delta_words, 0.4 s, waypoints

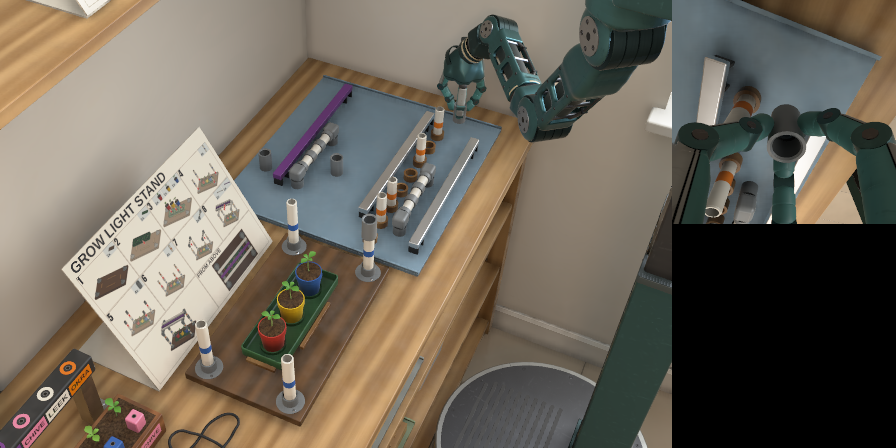R 285 1227 1593, 0 100 0, 79 0 -61, 23, tips 0 -18 152, 18 11 152, -18 10 152. Base. Camera 1327, 0 71 70, 100 0 0

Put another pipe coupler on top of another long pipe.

R left 69 up 123 near 61 ccw 8 close 15t500511496i487493494m513493494 B500500500
